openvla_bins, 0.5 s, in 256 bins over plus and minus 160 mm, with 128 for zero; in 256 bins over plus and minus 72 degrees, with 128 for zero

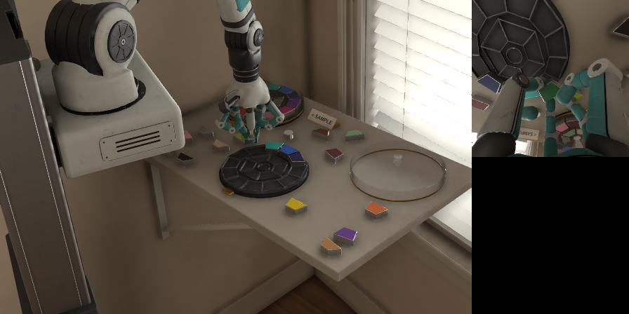R 35 -56 1778, 7 85 53, -6 -53 85, 29, tips 0 -23 147, 26 -9 108, 13 18 147, -13 18 147, -25 -9 108. Base. Camera 956, -8 -84 -53

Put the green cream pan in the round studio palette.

136 133 129 127 121 122 23 128 128 128 128 128 128 128 128 128 128 128 128 128 128 128 128 128 128
